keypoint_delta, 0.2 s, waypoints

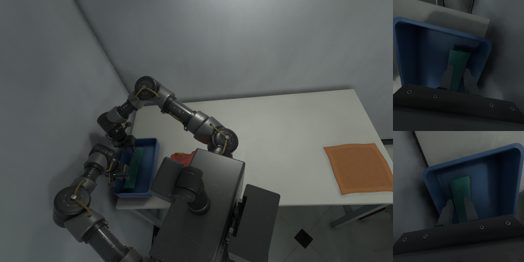R -505 988 567, 0 100 0, 100 0 -4, 26. L -513 988 406, 0 100 0, -100 0 4, 26. Base. Camera 1074, -12 83 55, 99 14 0

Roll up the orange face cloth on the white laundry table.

R499500501501501499501501499 L499501500500500501500499501 B500500500
